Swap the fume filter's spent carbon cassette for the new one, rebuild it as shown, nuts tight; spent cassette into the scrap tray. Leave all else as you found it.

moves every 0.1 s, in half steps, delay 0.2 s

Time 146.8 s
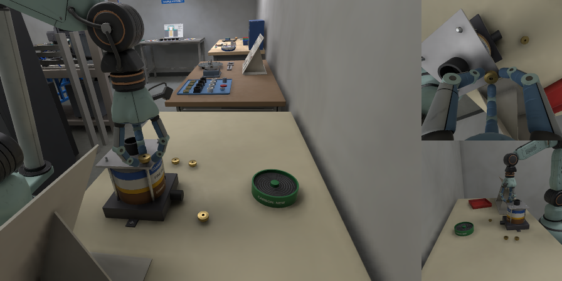C528 R460566358500600500517500401031t500477647i520512647m480512646e379474360

R500500500499618502500
R500500500499610502500t500506500i495497500m504498501
R499502502498570499500
R497504501t500505500i495497500m504498500
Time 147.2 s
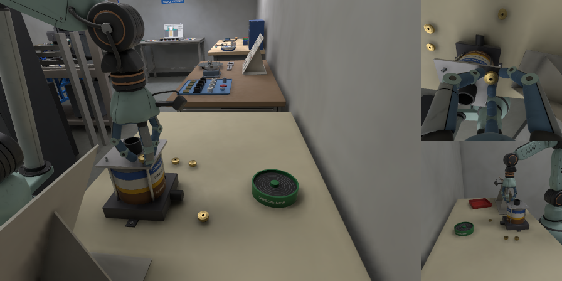C528 R460566358500600500435500424029t500478647i519511647m480512647e379474360

R497502501500492500500t500505497i495497497m505497497
R500502500500472500500t500513493i485491491m515491491
R500502500500436500500t500521489i476487484m523486485
R497500501500402500500t500522488i475485483m525485483
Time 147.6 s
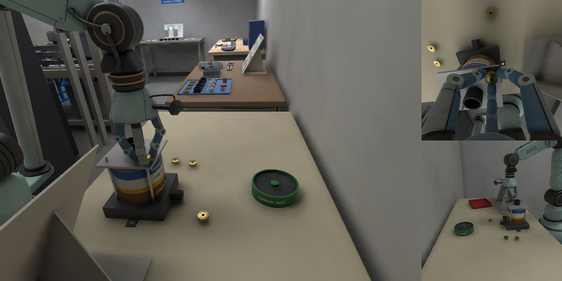C528 R460566359501600500434500425021t500481646i515509646m483510646e378474360

R498500499502384501500t500522488i475484482m526486483
R498500499502380501500t500522488
R498500499500384500500i476483482m527487483
R498498499500384500500
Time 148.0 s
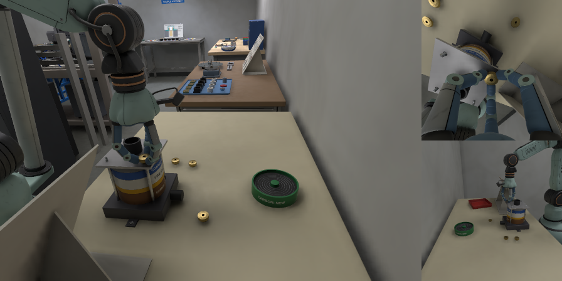C528 R460567359500600500508500400019t500482646i514510645m484508645e379474360

R498498499500382500500
R498500499502384501500
R498500499502384501500
R498500499500384500500
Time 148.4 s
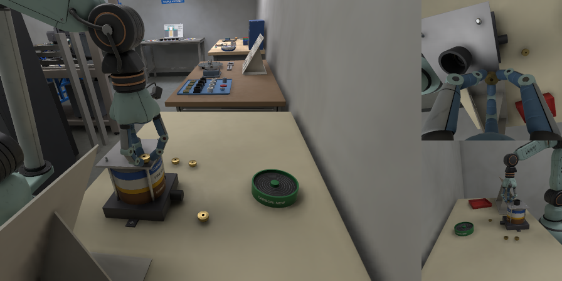C528 R460567359500600500581500442019t500482646i515509646m484509645e379474360

R498498499500382500500
R499498497500384500500
R499500497502382501500
R499500497502384501500i475482482m526487483
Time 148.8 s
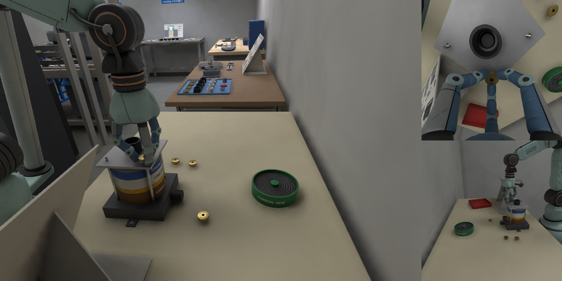C528 R460566359500600500597500525019t500483646i515509646m484509646e379474360

R501500498500384500500
R501498498501384498500
R501498498501384498500
R500500500500384500500
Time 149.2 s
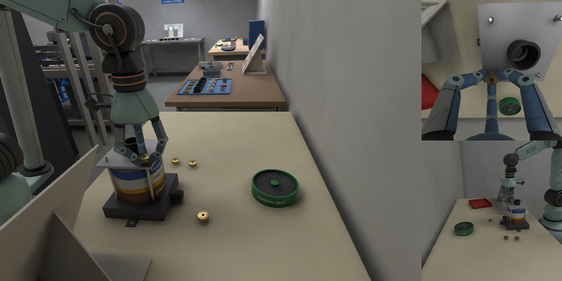C528 R460566359500600500543500590019t500483646i515509646m485509646e379474360

R500500500500382500500
R500500500500392500500
R500500500500434500500
R500500500500476500500
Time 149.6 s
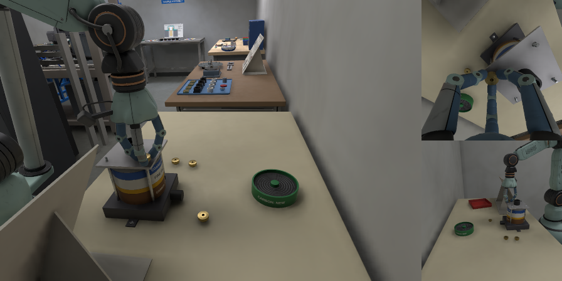C528 R460566359500600500461500592019t500483646i515509646m485509646e379474360

Rt500520490i478483484m523488486
Rt500516492i483486488m518491490
Rt500512494i487489492m514493493
R501498498t500504498i495496498m505497498
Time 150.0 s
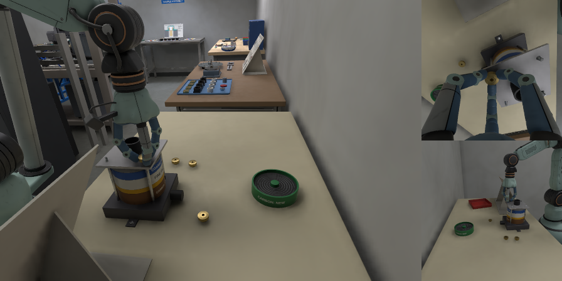C528 R460566359500600500451500587019t500482646i515508646m485509646e379474360

R501494498500508500500t500499500i500501500m499500500
R501488498500550500500t500497500i502502500m498501500
R501484498500594500500t500497499i502501499m498501499
R500490500500614500500t500498500
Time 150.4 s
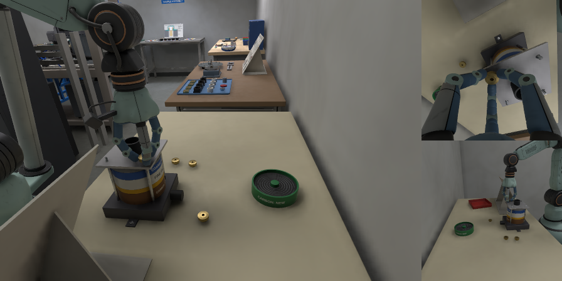C528 R460565359500600500466500594024t500480646i518510647m482511646e378474360

R500498500500618500500t500498500i502501500
R500500500499618502500m499501501
R500500500499618502500m499501501
R500508500500620500500t500499501m499500501
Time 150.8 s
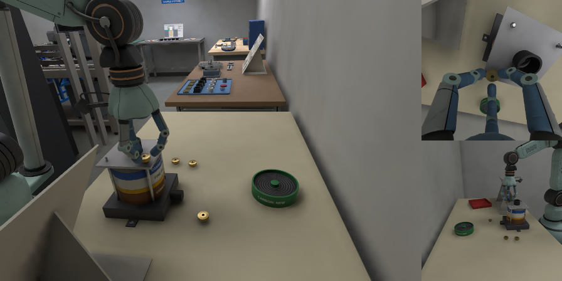C528 R460564358500600500549500587028t500478646i519511646m481511646e378474360

R500514500500618500500m499500500
R500510500500618500500m499500500
R500504500497620501500
R500500500497618501500i501501500
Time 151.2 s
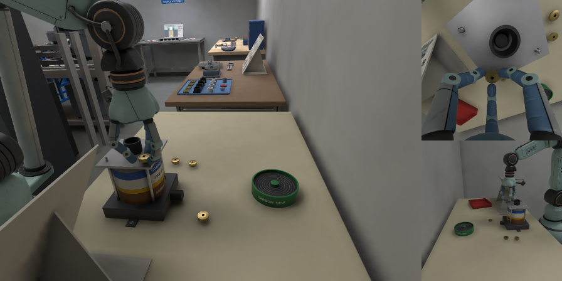C528 R460566359500600500599500516030t500477647i519511646m480512646e379474360

R500500500500618500500
R500500500500618500500
R500500500500622500500
R500500500498620499500
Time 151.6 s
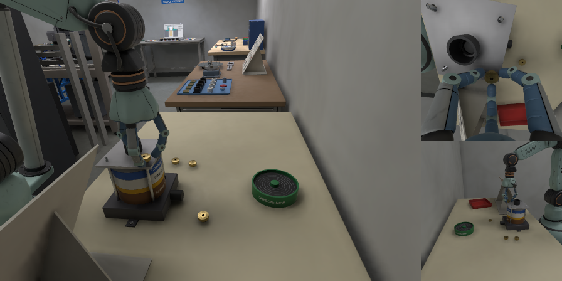C528 R460566358500600500574500433031t500477647i520512646m480512646e379474360

R500500500498618499500
R500498500500620500500
R500500500500620500500
R500500500498620499500
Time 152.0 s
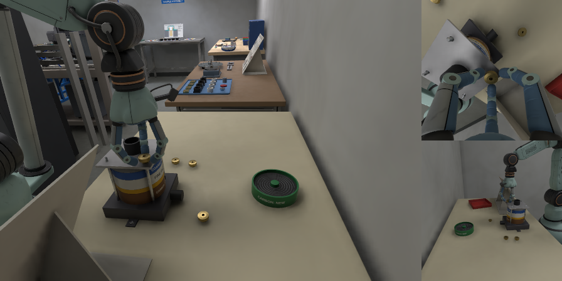C528 R460566358500600500495500400031t500477647i520512646m480512646e379474360

R500500500497612501500t500506499i497498500m504498500
R499502502500572500500
R499504502t500505500i497498500m504498500
R497504501500492500500t500499500i496498500m504498500
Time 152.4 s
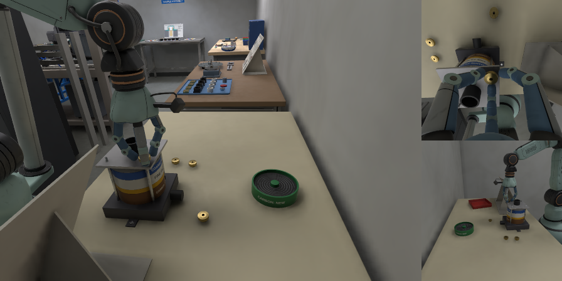C528 R460566359500600500428500430025t500480646i518511646m482511647e378474360

R498502499500470500500t500504498i496498498m504497498
R500502500500436500500t500513494i486492493m515491492
R500500500500402500500t500522489i477486485m524487484
R500500500500386500500t500524487i475484482m527485481
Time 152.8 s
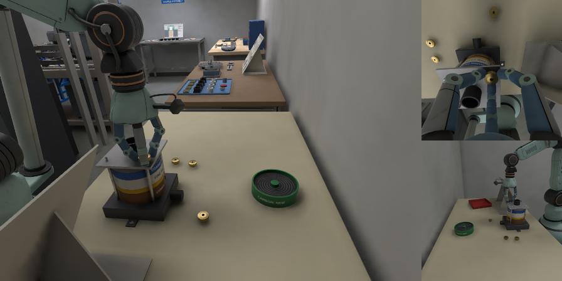C528 R460566359500600500446500416021t500481646i516510646m484509646e378474360

R500500500500384500500
R500500500502384501500
R501498498502384501500
R501498498500382500500
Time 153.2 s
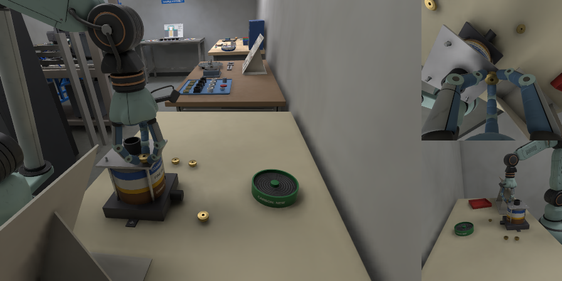C528 R460566359500600500529500404019t500483646i515509645m485509645e379474360

R500500500500382500500
R500500500502384501500
R500498500502384501500
R500498500501384498500
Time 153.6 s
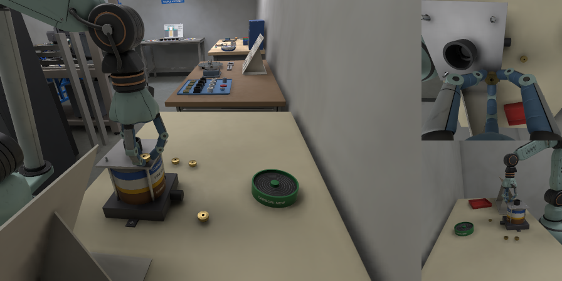C528 R460566359500600500592500460019t500483646i515509645m485509645e379474360

R500500500501382498500
R500500500500382500500
R500498500500382500500
R500498500502384501500
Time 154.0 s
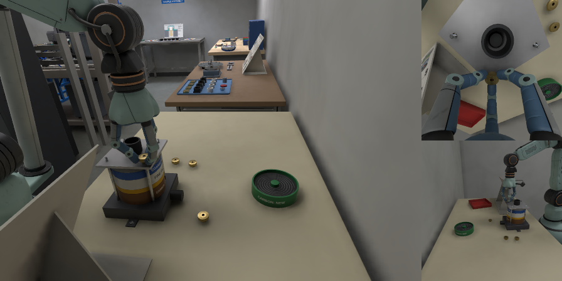C528 R460566359500600500589500545019t500483646i515509645m485509645e379474360

R500500500502384501500
R500500500500384500500
R498498499500384500500i476484483m525484482
R498498499500382500500
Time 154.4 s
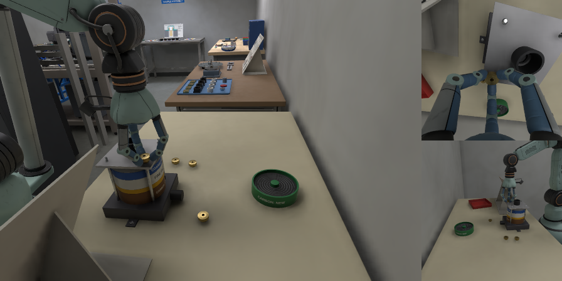C528 R460566359500600500523500597019t500483646i515509645m485509645e379474360

R500500500500390500500
R498498499500432500500
hold
R500500500500496500500
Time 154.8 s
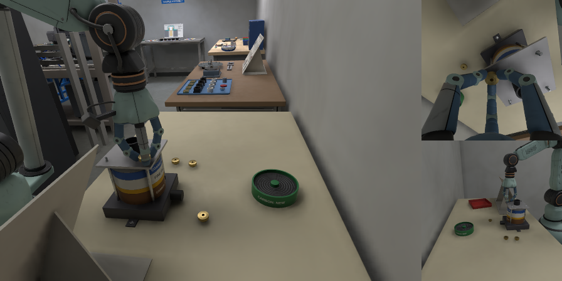C528 R460566359500600500453500588019t500483646i515509645m485509646e379474360

hold
Rt500520489i480485486m522486485
Rt500513494i487490492m515491492
R499496497t500505498i495496498m505497498
R499494497500508500500t500499500i500501500m499500500
R501490498500550500500t500497500i502501500m498501500
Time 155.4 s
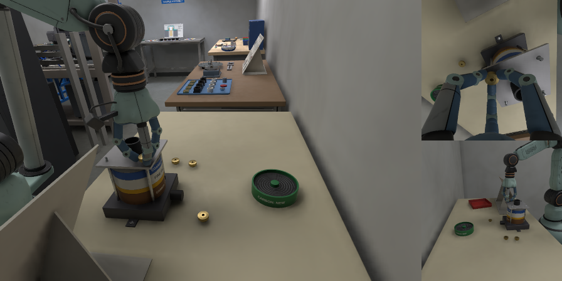C528 R460566359500600500451500587020t500482646i516509645m485509646e379474360

R501484498500594500500i502501499m498500499
R501488498500616500500m499500499
R500498500500618500500t500498500
R500502500499620502500t500498500i501501501m499501501
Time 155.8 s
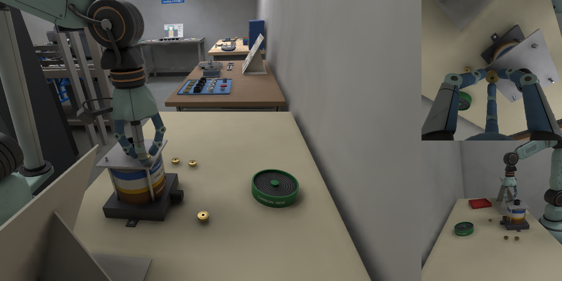C528 R460564358500600500496500600025t500480646i518510645m482510646e378474360

R500502500499618502500i502501501m498501501
R500506500498620499500t500499500
R500512500498620499500
R500510500500618500500t500499500
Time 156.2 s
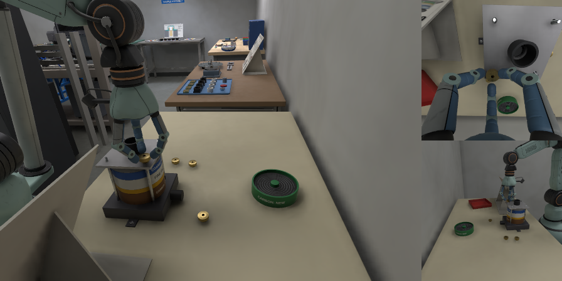C528 R460564358500600500575500566029t500478646i519511646m481511646e378474360

R500504500500620500500
R500500500500622500500
R500500500500620500500
R500500500500620500500
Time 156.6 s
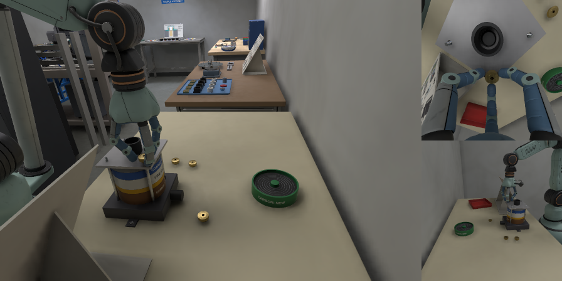C528 R460566358500600500598500483030t500477646i520512646m480511646e379474360

R500500500498618499500
R500500500498618499500
R499500502500618500500
R500500500500618500500
